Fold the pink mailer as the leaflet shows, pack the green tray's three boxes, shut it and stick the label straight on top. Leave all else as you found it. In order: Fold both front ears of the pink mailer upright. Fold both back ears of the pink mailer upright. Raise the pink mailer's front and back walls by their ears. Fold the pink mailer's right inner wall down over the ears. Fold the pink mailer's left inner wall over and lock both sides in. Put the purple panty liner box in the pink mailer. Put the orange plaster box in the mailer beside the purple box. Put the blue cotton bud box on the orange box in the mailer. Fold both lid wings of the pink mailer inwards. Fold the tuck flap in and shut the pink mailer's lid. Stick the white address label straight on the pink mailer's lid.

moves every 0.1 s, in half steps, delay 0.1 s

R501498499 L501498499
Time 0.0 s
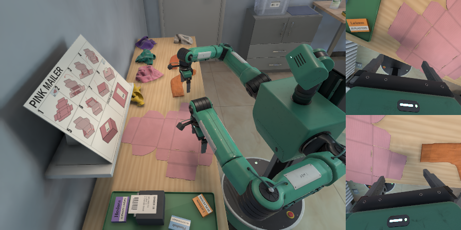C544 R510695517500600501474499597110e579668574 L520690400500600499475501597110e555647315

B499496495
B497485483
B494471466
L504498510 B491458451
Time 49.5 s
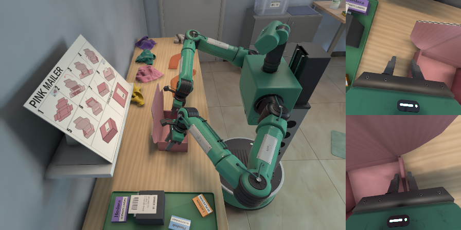C544 R488715480464593503512501599024e525640567 L481702404450587495491501600042e558662329

R504482507485530490500 L440502419504462507513
R508486509485530487500 L431508433506462506500
R512482510485532487503 L425516441507462502506
R514480512483532488500 L422520450507462502500
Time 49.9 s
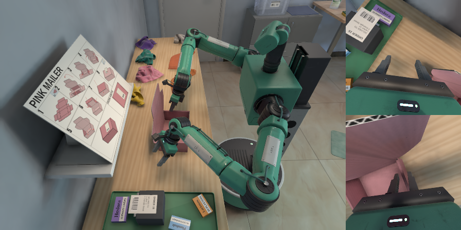C544 R488710481471596501532509594024e526639570 L468702386448584484464496593070e561663327

R514480515485530490504e509498524 L423524457506464500500
R514478520485530490500 L426524463507464499500
R514474523483532488505 L429526466509462497500
R513472526483532488500 L434526466506462497500
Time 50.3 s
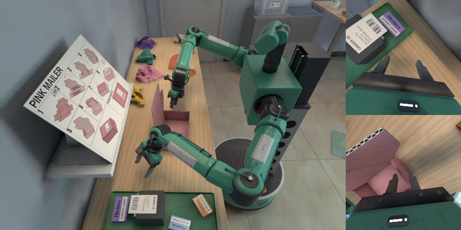C544 R491706484479598495554516582031e528639576 L451707375455586475440491579076e551664333

R511470529483530488505 L441524467504462496500e445500544
R509470533483530488500 L449522466506462494500
R506470538485530487506 L457520466506464494500
R500470541485530487500 L464522465506464494500
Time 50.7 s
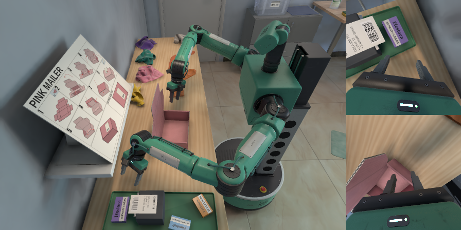C544 R493699490485598487574520565041e532639585 L438713367466588468419490558076e540664342

R495470541483532488503 L471518464504462493500
R489472544483532488500 L478516463504462493500
R483476543485530487500 L488512461503464494500
R478480538485530487500 L495510460502464493500
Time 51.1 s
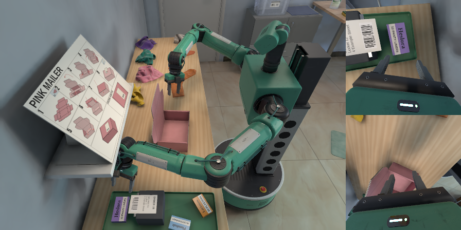C544 R491693498490597478588519543050e537641595 L431718358481591464406493533076e531666350

R472484529485530487500e511508517 L501510458503462492500
R468488522485530487500 L507508458503462492500
R467490509486532488500 L509504469502472493500
R469492494486532488500 L507498487500488497500
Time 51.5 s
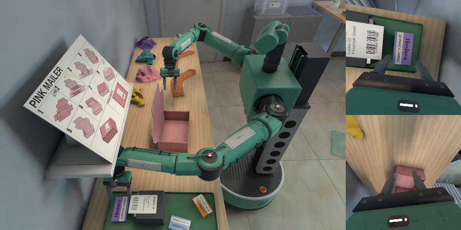C544 R485690505494595469597512520050e540643600 L430720349497593463400499505076e525668358

R470494474485530487500
R472494450485530487500 L503496500499500501500
R479496451489524491500
R492498474496512496500
